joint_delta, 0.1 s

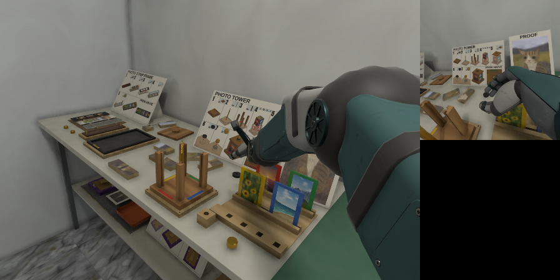R joints 81 68 57 -6 63, 226 -832 185, 61 -49 -62, -60 -80 4, 23, tips 15 28 124, 21 66 125, 4 66 125. Torso joints 745. Base. Camera 219 -98 535, 12 -91 -39, -99 -15 5

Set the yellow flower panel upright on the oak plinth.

R499501499500500501t500500500i500500500m500500500 B500500499
